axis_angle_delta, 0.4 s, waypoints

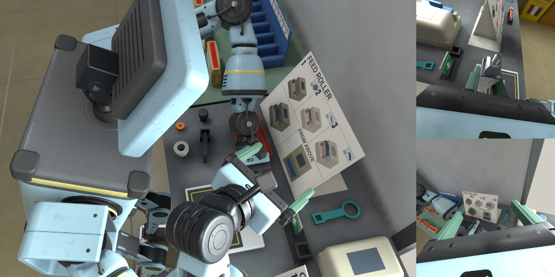R 427 -150 1328, 64 65 -41, 69 -72 -5, 110. L 421 -39 951, 16 -76 -63, -98 -21 1, 26. Base. Camera 313 -422 1875, -2 52 -85, 100 3 -1

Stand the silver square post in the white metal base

right position: 0.0 0.0 0.0
left position: 0.0 0.0 -1.0; rotation: 0.80 -0.61 0.00 0.5; gripper: 0.0
base: 0.0 0.0 0.0
